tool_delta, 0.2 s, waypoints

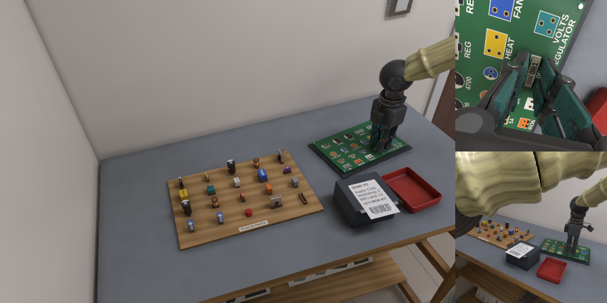R 410 725 829, 1 100 0, 42 0 -91, 17. Base. Camera 766, -6 65 75, 100 9 0

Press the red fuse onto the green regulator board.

R488499479500500496500 B500500500
